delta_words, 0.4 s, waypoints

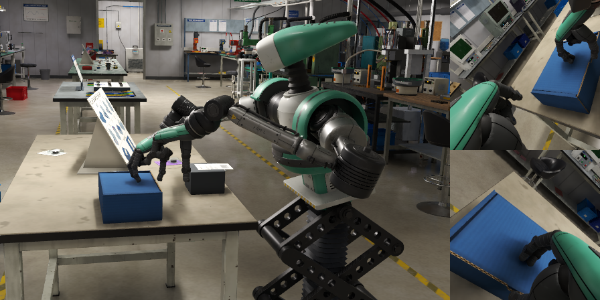R -206 404 1531, -1 100 0, -97 -1 -25, 46, tips 15 17 124, 24 77 125, 6 78 125, -10 40 66, -21 39 60. L -133 323 1310, -22 97 11, 86 25 -44, 71, tips 15 12 123, 16 -105 124, 6 -44 74, -10 -40 66, -22 -39 60. Base. Camera 494, 1 20 98, 100 -3 0

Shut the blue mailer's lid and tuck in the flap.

R right 1 up 28 away 2 tipaway 0t500500500i500499500m500500500r500500499l500500499 L left 1 away 3 tipaway 0 close 17t500488501i500513502m500500500r500500500l500500500 B500500500
